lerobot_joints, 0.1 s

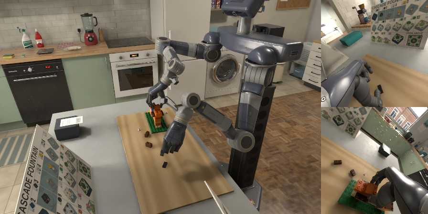R joints 23 97 -96 105 58 -83 95, 487 -46 136, 1 0 -100, 99 -14 1, 26, tips 15 24 124, 25 64 125, 6 65 125, -10 43 56, -22 42 51. L joints 36 35 -43 104 -2 -97 69, 548 269 96, 27 -20 -94, -58 -82 1, 33, tips 16 -14 108, 16 -79 109, 7 -44 74, -10 -40 66, -22 -39 60. Torso joints 566. Base. Camera 767 972 699, -25 -84 -47, -95 30 -3
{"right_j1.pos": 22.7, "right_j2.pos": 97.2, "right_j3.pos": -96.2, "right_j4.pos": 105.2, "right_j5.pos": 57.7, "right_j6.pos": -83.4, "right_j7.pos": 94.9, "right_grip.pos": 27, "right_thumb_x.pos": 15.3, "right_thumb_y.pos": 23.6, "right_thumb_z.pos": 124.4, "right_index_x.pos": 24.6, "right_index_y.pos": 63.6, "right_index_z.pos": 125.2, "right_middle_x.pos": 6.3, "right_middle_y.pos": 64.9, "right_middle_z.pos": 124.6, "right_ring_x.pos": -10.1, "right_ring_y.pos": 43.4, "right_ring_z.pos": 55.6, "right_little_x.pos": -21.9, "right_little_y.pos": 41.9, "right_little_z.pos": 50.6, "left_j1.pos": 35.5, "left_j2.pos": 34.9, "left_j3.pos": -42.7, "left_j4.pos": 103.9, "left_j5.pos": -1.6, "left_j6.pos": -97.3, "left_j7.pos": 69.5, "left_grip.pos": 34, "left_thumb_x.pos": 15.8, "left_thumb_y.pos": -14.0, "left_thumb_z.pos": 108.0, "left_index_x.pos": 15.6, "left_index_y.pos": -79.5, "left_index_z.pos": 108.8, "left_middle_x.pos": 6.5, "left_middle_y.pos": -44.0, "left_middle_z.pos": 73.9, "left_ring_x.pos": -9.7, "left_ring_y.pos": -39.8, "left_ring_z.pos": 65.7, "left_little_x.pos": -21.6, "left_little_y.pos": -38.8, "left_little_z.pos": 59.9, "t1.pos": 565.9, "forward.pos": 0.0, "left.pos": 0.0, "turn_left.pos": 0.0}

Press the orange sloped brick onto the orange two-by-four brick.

{"right_j1.pos": 22.5, "right_j2.pos": 96.2, "right_j3.pos": -97.3, "right_j4.pos": 104.9, "right_j5.pos": 56.7, "right_j6.pos": -83.0, "right_j7.pos": 95.3, "right_grip.pos": 11, "right_thumb_x.pos": 19.5, "right_thumb_y.pos": 55.9, "right_thumb_z.pos": 113.3, "right_index_x.pos": 21.7, "right_index_y.pos": 47.3, "right_index_z.pos": 119.5, "right_middle_x.pos": 5.5, "right_middle_y.pos": 50.8, "right_middle_z.pos": 118.8, "right_ring_x.pos": -10.2, "right_ring_y.pos": 43.7, "right_ring_z.pos": 55.4, "right_little_x.pos": -21.2, "right_little_y.pos": 41.1, "right_little_z.pos": 51.2, "left_j1.pos": 35.4, "left_j2.pos": 35.1, "left_j3.pos": -42.7, "left_j4.pos": 103.7, "left_j5.pos": -1.5, "left_j6.pos": -97.3, "left_j7.pos": 69.5, "left_grip.pos": 34, "left_thumb_x.pos": 15.2, "left_thumb_y.pos": -13.7, "left_thumb_z.pos": 108.0, "left_index_x.pos": 15.0, "left_index_y.pos": -79.6, "left_index_z.pos": 109.0, "left_middle_x.pos": 6.6, "left_middle_y.pos": -44.0, "left_middle_z.pos": 74.0, "left_ring_x.pos": -9.8, "left_ring_y.pos": -39.8, "left_ring_z.pos": 65.6, "left_little_x.pos": -21.4, "left_little_y.pos": -38.7, "left_little_z.pos": 60.0, "t1.pos": 565.6, "forward.pos": 0.0, "left.pos": 0.1, "turn_left.pos": 0.0}
